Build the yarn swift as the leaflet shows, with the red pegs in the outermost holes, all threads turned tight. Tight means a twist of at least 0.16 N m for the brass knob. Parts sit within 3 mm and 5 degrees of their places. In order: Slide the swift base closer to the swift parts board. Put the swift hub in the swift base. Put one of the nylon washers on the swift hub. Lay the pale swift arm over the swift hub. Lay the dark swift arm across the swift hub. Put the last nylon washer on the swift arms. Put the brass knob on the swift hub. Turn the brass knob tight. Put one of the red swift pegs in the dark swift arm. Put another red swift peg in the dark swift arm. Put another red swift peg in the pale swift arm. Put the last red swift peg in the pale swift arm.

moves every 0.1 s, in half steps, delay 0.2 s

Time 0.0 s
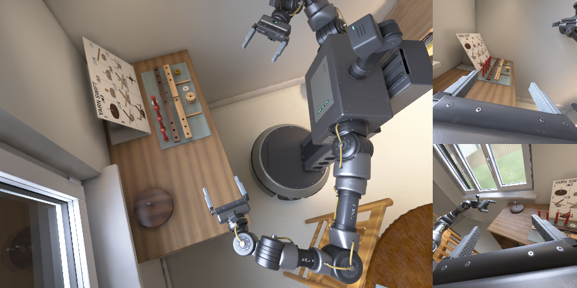C569 R538676404448529420418510557110e569661521 L506720299463512592593505537110e601717234

hold
R485504495502502499500
R464512486505502497500
R437522474510506497500
R419530468513508495500
R410536464516510495500
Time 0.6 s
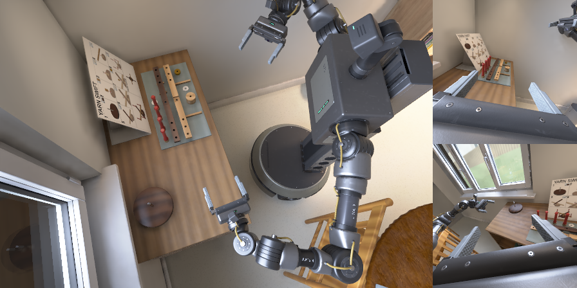C569 R534677402447532421419509558110e566661519 L507720299463512592593505537110e601717234

R407542464519512493500e450490430
R410546464519514493500e454486425
R414548464518514492500
R419558464518512492500
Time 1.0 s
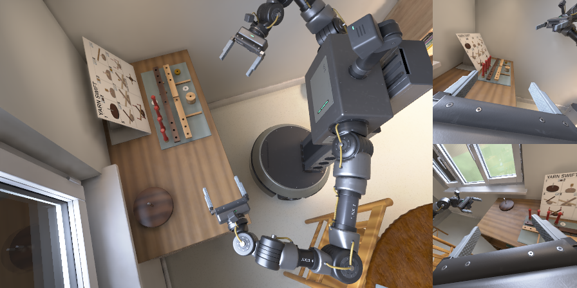C569 R515685395443543430424505565110e556661507 L506720299463512592593505537110e601717234

R428566463518512492500
R451566471515510494500
R482558481510506497500
R500540493503504498500
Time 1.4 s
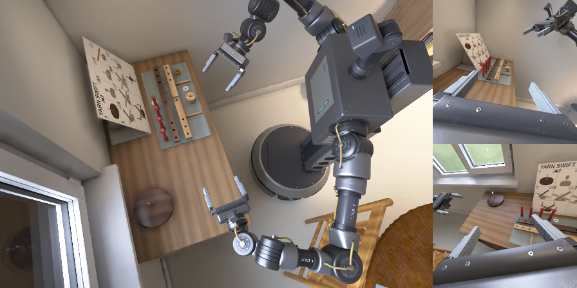C569 R500698388441555441429501571110e547661492 L506720299463512592593505537110e601717234

R504518500
R501504502
hold
hold
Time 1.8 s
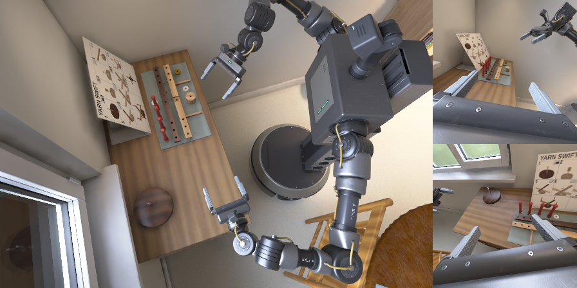C569 R499704386441557443431500573110e543664487 L506720299463512592593505537110e601717234

R500498500 L500498500
R501492502e502488499 L501492502e500494500
R501482502e502478499 L501482502e500482500
R500470500e502468499 L500472500e500470500
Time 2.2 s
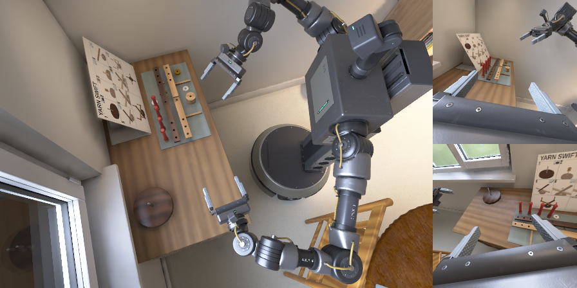C569 R499704386441557443431500573110e543664487 L506720299463512592593505537110e601717234

R500462500e502462499 L500462500e500462500
R500452500e502454499 L500450500e500458500
R501446502e502450499 L501444502e500454500
R501446502e502450499 L501446502e500452500
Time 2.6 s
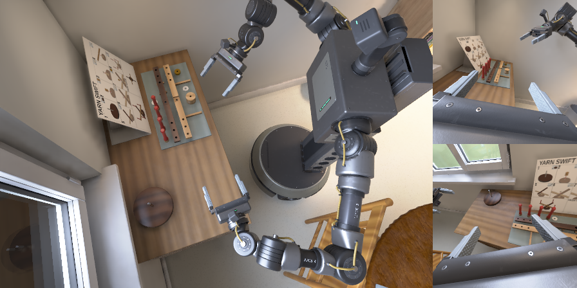C569 R499698386441557443431500573110e544658487 L506713299463512592593505537110e601712234

R501452502e500454500 L502454499e500454500
R500456500e499456498 L500458500e500454500
R500456500e499454498 L500456500e500454500
R500456500e499454498 L500454500e500454500
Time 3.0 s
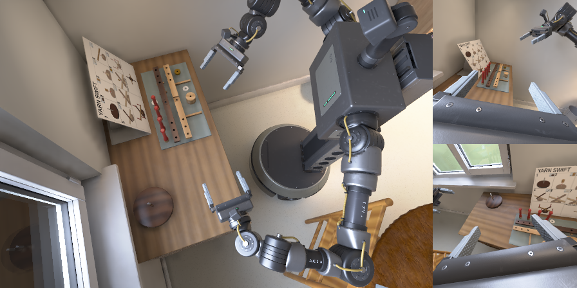C569 R499687386441557443431500573110e544648487 L506703299463512592593505537110e601703234

R500454500e500454500 L500452500e500454500
R500454500e500454500 L501454502e500454500
R500454500e500454500 L501454502e500454500
R500452500e500454500 L500454500e500452500
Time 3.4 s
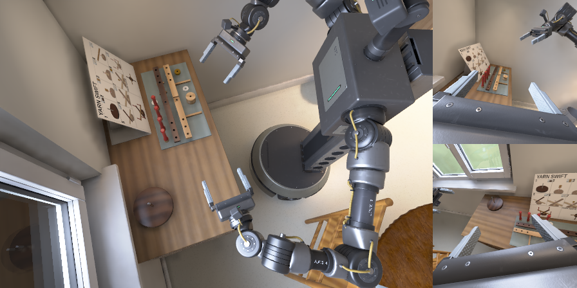C569 R499678386441557443431500573110e544639487 L506694299463512592593505537110e601693234

R501456502e500456500 L500456500e500454500
R501454502e500454500 L500454500e500456500
R500454500e500454500 L500454500e500456500
R500454500e499454498 L500454500e500454500
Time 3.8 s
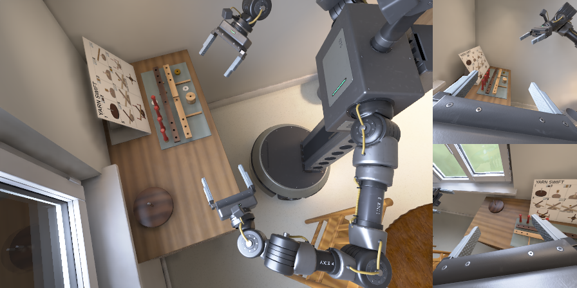C569 R499668386441557443431500573110e544629487 L506684299463512592593505537110e601684234

R500456500e499454498 L500456500e500454500
R500456500e499454498 L500456500e502454499
R501462502e497460499 L501462502e502456499
R501472502e497468499 L501472502e502464499
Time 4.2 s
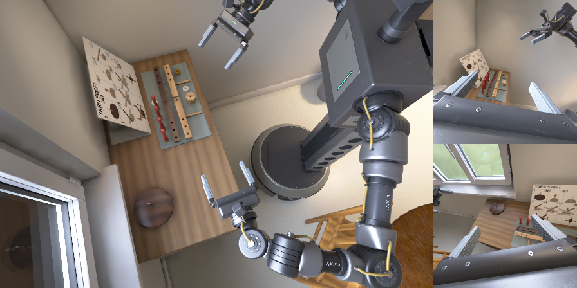C569 R499659386441557443431500573110e544620487 L506675299463512592593505537110e601674234

R500484500 L500484500
R500496500
hold
hold
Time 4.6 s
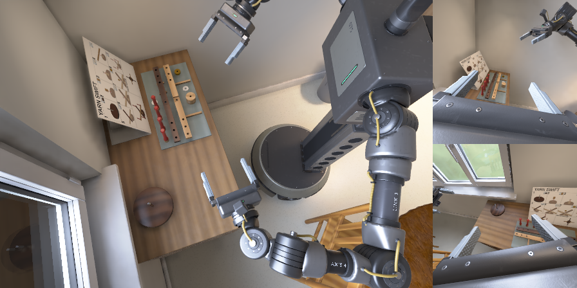C569 R499654386441557443431500573110e543613487 L506670299463512592593505537110e601667234

hold
hold
B504500500
B516500500
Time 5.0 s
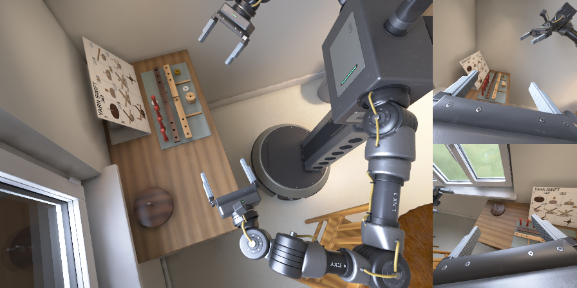C569 R499654386441557443431500573110e543613487 L506670299463512592593505537110e601667234

B532500500
B545500500
B551500500
B550500500
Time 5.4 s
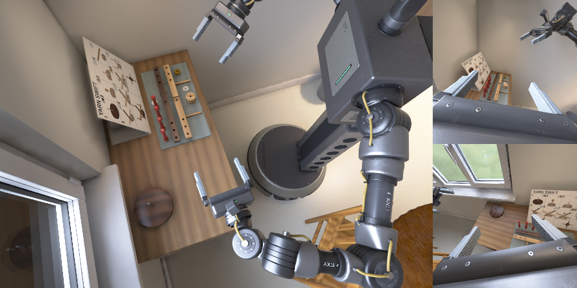C569 R492653386440557443431500573110e537613487 L499669299463512592593505537110e594667234

L503498501 B541500500
R512492500501500502500 B526500501
hold
R516492500
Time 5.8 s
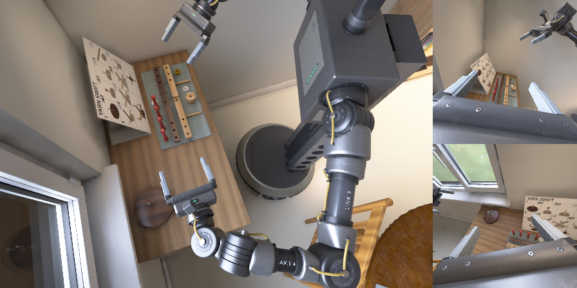C569 R469655387441558443431501573110e516613487 L476671300463512592593504537110e574667235

hold
hold
hold
hold
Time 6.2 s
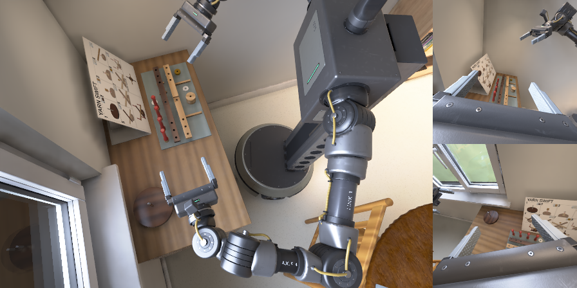C569 R471654386440557444431500572110e514613487 L478670299463512592593505537110e572667235

hold
hold
hold
hold
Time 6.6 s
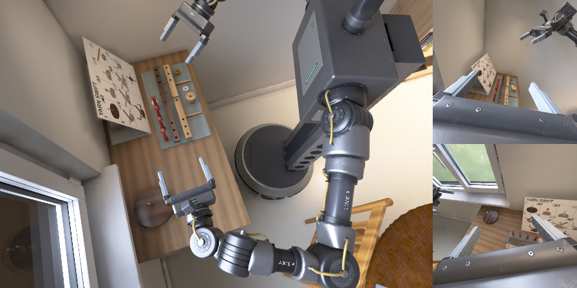C569 R469654386441557444431500572110e514613487 L477670299463512592593505537110e572667235

L485530495496496498460
L472560488491490496460
L460590479486484492460
L454604473482478489460
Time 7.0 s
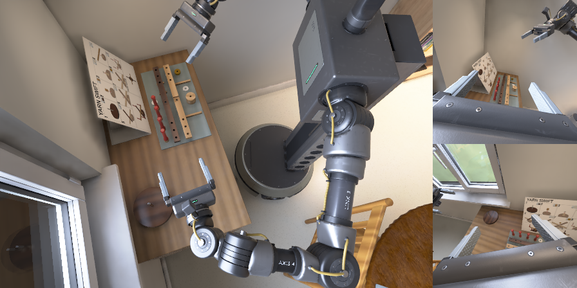C569 R469654387441557444431500572110e514613487 L476674299461514591592504539109e572668235

L450612469481474488460
L449616467478472485460
L450614466478470483470
L453610467478468483500
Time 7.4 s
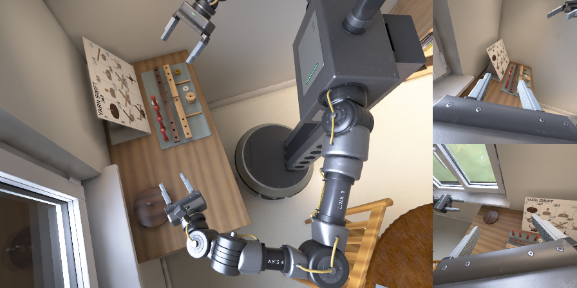C569 R470654386441557444431500572110e514613487 L466695293449527582586503552051e568672237

L453610467479468480500
L452612470479470480500
L450612474481470479500
L450614478482470478500
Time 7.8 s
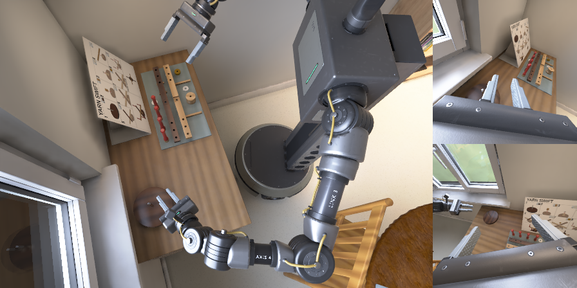C569 R470654386441557444431500572110e514613487 L456718286439546565573502568029e563678240

L451612487485472479500
L450606494487474482500
L455588503492480486500
L465566507494486490500
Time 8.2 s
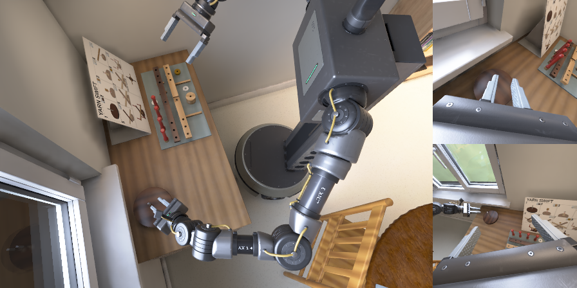C569 R469654386441557444431500573110e514613487 L446741283436561547559500581029e554687246

L481536507
L493512504
hold
hold
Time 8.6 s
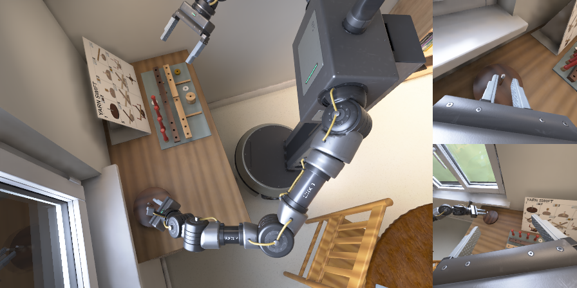C569 R469654387441557444431500572110e514613487 L440752284437566540553500585029e545693254

hold
hold
L490520503500498500500
L481540507
L475552512
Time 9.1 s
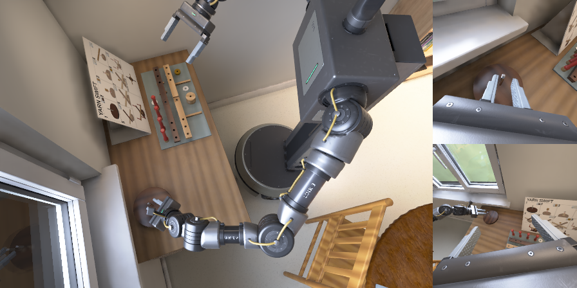C569 R469654386441557444431500572110e514613487 L440752284437566539553500585029e545693254

L473548513
L478542513
L483530510
L491516505
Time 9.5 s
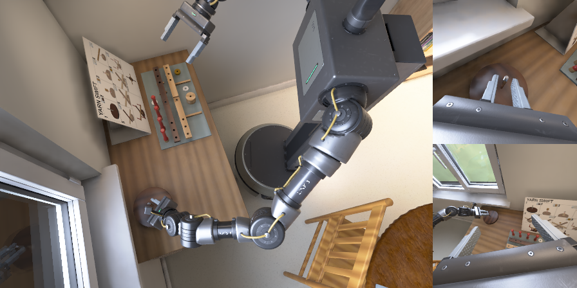C569 R469654386441557444431500573110e514613487 L436761286436566539552500585029e540697261

L497504502
hold
L500500500497500499472
hold
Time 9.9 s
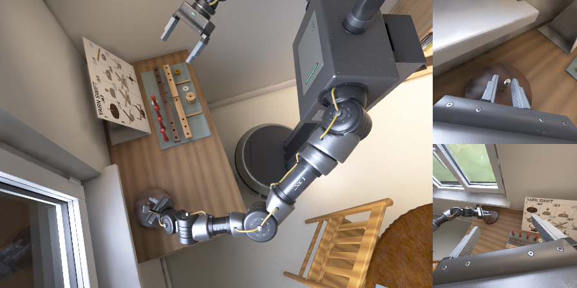C569 R469654387441557444431500572110e514613487 L433766287436566539552500585029e537698264

L500498500500500500500
hold
hold
hold
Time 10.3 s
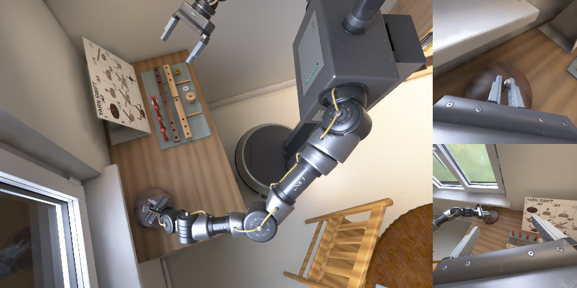C569 R469654387441557444431500572110e514613487 L433766287436567538552500585009e537698264

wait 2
L520500511
L541500523
L560500535
L570500540
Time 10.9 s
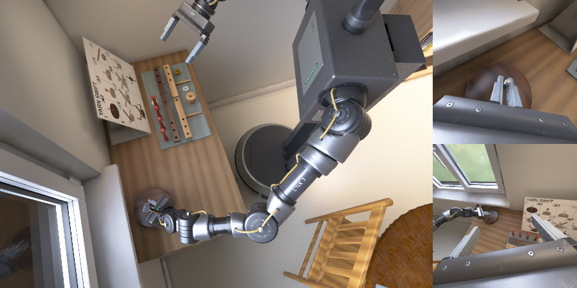C569 R469655386441558444431500572110e514613487 L434765287435566538551501586009e538699264

L568500541500500500500
L565500541e556516477
L563500540
L563500540500502500500
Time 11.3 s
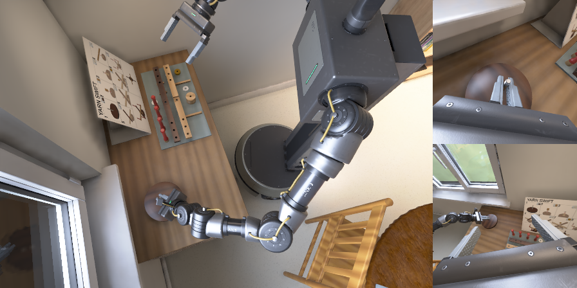C569 R469654386441557444431500572110e514613487 L446766294435567537550500587009e548701257

L564500542500500500500
L566500542
L566500542
L565500541500500500500
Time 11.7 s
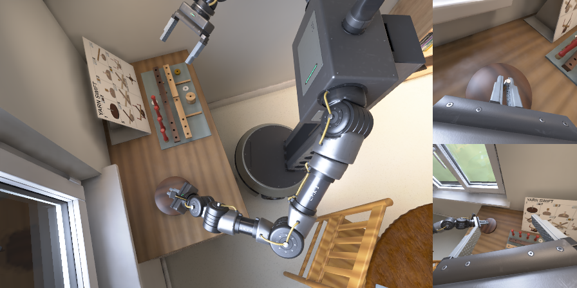C569 R469654386441558444431500572110e514613487 L457766300435567536549500587009e558703253

L565500541
L565500541
L565500541500500500500
L568500541502500499500
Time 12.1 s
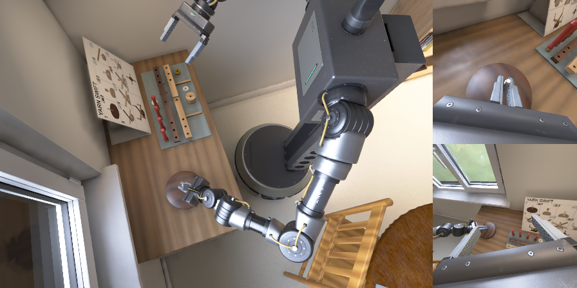C569 R469654386441558444431500572110e514613487 L468766307435567536548500588009e565703251

L562500538
L555498535500500500500
L537498525
hold
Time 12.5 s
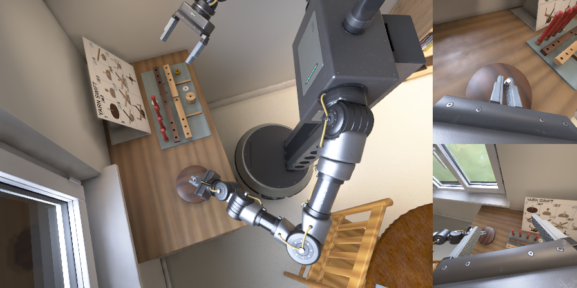C569 R469654386441557444431500572110e514613487 L478766313434567534547501588009e571703249

hold
hold
L508498507501500502516
hold
hold
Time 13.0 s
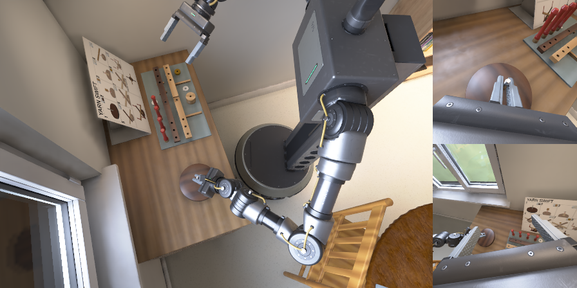C569 R469654386441557444431500572110e514613487 L481766314434567534546500589009e573703249

hold
hold
hold
hold
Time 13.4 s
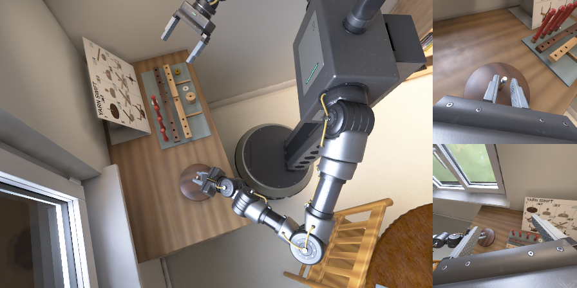C569 R470654387441557444431500572110e514613487 L482765315434567535546500589025e574703249

hold
hold
Le494492497
Le483480491
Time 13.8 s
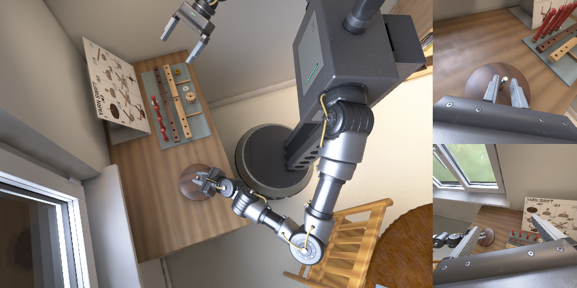C569 R469654386441557444431500572110e514613487 L482765315434567535546500589025e574703249

Le474470487
Le472468488
L500500500e473468490
Le473470493
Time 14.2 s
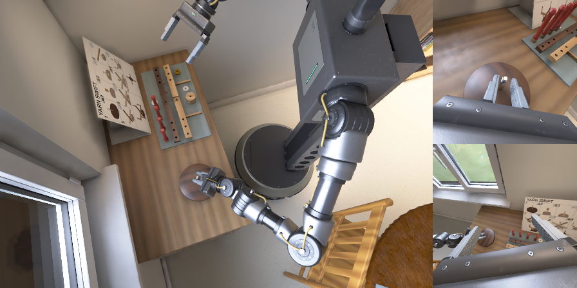C569 R470654386441557444431500572110e514613487 L482766315434567535546500589025e571700247

Le473470493
Le474472494
hold
hold
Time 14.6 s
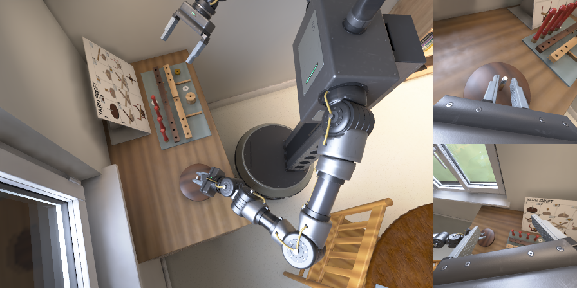C569 R470654387441557444431500572110e514613487 L482766315434567535546500589025e565694245

hold
L502496499500500500537
L511482496
L522464490500502500500
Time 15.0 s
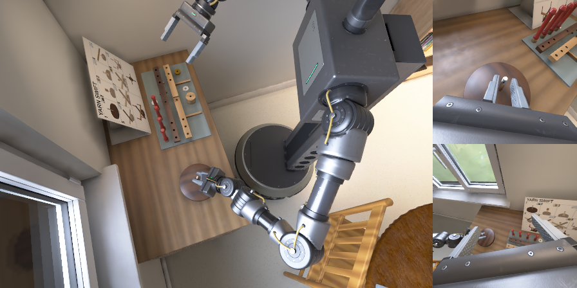C569 R470654386441557444431500572110e514613487 L482766315434567535546500589025e563692245

L532446491500506500500
L533436501500510500500
L527432535500516500500
L518436571499524498500e475482501
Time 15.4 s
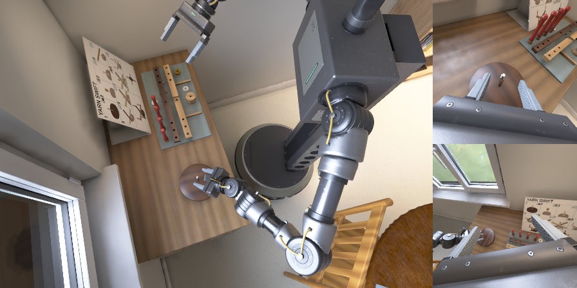C569 R469654386441557444431500572110e514613487 L487758314435567536549500587062e566686242

L506448598499530498500e449502516
L497464610500532500500e432518530
L489476617500534500500e421530544
L487484616500536500500
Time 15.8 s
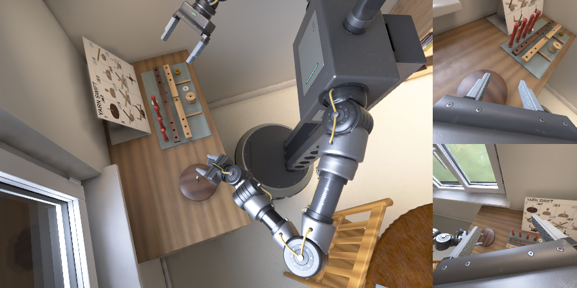C569 R470654387441557444431500572110e514613487 L490746328442567546563500578062e563682241

L486490615499536498500
L484494616499536498500
L481498615500536500500
L482504612500534500500
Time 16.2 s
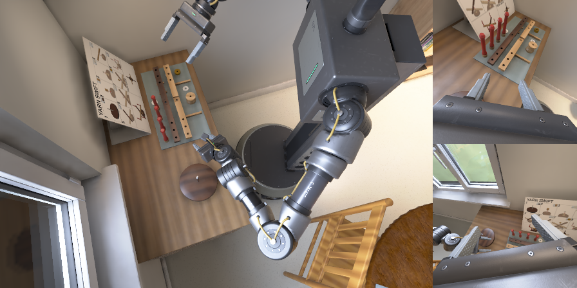C569 R470654386441557444431500572110e514613487 L487743352455567559580500560062e546688251

L480508613500532500500
L479512612500528500500
L478516610500520500500
L477520608500512500500
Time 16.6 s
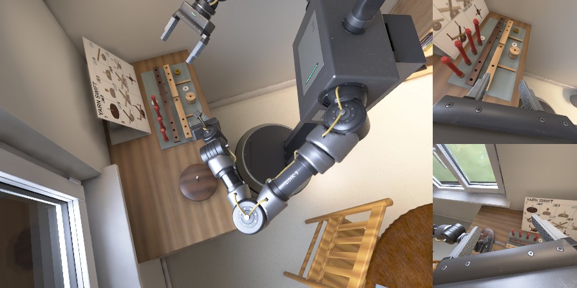C569 R469654386441557444431500573110e514613487 L483744375470567568592501540062e530694268

L475526605500506500500e452516597
L473532601e460518598
L473540597
L474548591
